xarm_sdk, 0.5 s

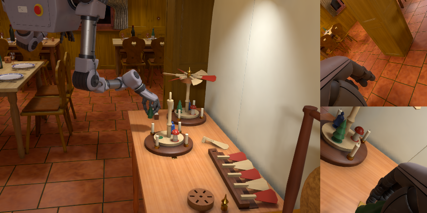R 342 -347 949, 0 0 -100, 53 -85 0, 23, tips 15 27 124, 22 65 126, 5 64 125, -12 43 56, -28 40 51. L 593 425 1247, 0 0 -100, -100 0 0, 96, tips 15 12 123, 26 -105 124, 5 -106 125, -16 -106 122, -40 -102 103. Base. Camera -984 -980 1526, 86 37 -35, 41 -91 3
right.set_servo_cartesian([341.9, -347.2, 949.1, -179.9, -0.3, 32.1])
right.set_gripper_position(200)
right.move_thumb(14.8, 27.1, 124.0)
right.move_index(22.0, 64.8, 125.5)
right.move_middle(5.0, 64.4, 125.3)
right.move_ring(-11.8, 43.2, 55.9)
right.move_little(-27.8, 40.3, 50.5)
left.set_servo_cartesian([592.7, 424.9, 1247.5, -180.0, 0.0, -90.0])
left.set_gripper_position(850)
left.move_thumb(15.0, 12.0, 123.1)
left.move_index(25.9, -105.4, 124.4)
left.move_middle(5.0, -106.2, 125.3)
left.move_ring(-16.1, -106.3, 121.7)
left.move_little(-39.7, -102.0, 103.2)
base.move(0.0, 0.0, 0.0)

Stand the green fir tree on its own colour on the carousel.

right.set_servo_cartesian([295.6, -386.2, 966.4, -180.0, -0.2, 10.3])
right.set_gripper_position(66)
right.move_thumb(16.9, 40.2, 121.0)
right.move_index(22.0, 58.7, 123.5)
right.move_middle(5.0, 56.4, 122.3)
right.move_ring(-11.7, 43.2, 55.9)
right.move_little(-27.4, 39.6, 51.1)
left.set_servo_cartesian([592.6, 424.8, 1247.4, -180.0, 0.0, -90.0])
